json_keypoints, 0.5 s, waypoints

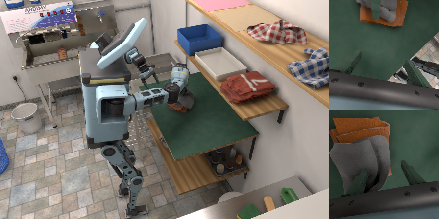R 465 115 959, -12 10 -99, -73 67 16, 76. L 321 211 997, 34 -41 -85, -77 -64 0, 101. Base. Camera -31 -1358 2092, 20 75 -64, 95 -30 -5
{"right": {"points": [479.4, 103.2, 1077.6, 500.2, 83.1, 951.5, 430.0, 147.5, 966.6]}, "left": {"points": [279.9, 260.9, 1098.1, 274.1, 172.7, 996.9, 367.1, 249.9, 996.5]}, "base": [0.0, 0.0, 0.000]}

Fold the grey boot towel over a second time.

{"right": {"points": [477.2, 101.5, 1081.7, 494.5, 86.7, 954.4, 424.8, 150.4, 974.1]}, "left": {"points": [279.8, 260.8, 1098.1, 274.0, 172.6, 996.9, 367.0, 249.8, 996.4]}, "base": [0.2, -0.1, 0.000]}
